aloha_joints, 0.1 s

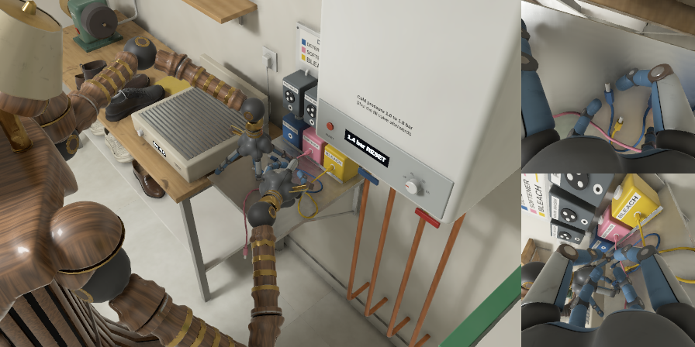R joints 50 46 -93 120 14 -40 -127, 730 65 1003, 73 64 -26, -39 8 -92, 36, tips 0 -28 179, 28 0 179, 0 28 179, -28 0 179. L joints 45 94 -113 98 -89 67 121, 695 261 856, 0 0 -100, 35 94 0, 43, tips 0 31 163, 146 0 158, 0 -31 163, -146 0 157. Torso joints 308. Base. Camera 144 -917 2115, 31 64 -70, 88 -47 -4
[0.793, 1.642, -1.964, 1.710, -1.551, 1.170, 2.112, 0.22, 0.000, 0.031, 0.163, 0.146, 0.000, 0.158, 0.000, -0.031, 0.163, -0.146, 0.000, 0.157, 0.880, 0.800, -1.620, 2.097, 0.241, -0.702, -2.220, 0.19, 0.000, -0.028, 0.179, 0.028, 0.000, 0.179, 0.000, 0.028, 0.179, -0.028, 0.000, 0.179, 0.308, 0.000, 0.000, 0.000]

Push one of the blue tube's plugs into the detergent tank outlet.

[0.792, 1.641, -1.969, 1.713, -1.563, 1.164, 2.128, 0.17, 0.000, 0.026, 0.163, 0.146, 0.000, 0.158, 0.000, -0.027, 0.163, -0.146, 0.000, 0.157, 0.879, 0.800, -1.619, 2.096, 0.241, -0.701, -2.219, 0.19, 0.000, -0.028, 0.178, 0.028, 0.000, 0.179, 0.000, 0.028, 0.178, -0.028, 0.000, 0.179, 0.308, 0.000, 0.000, 0.000]
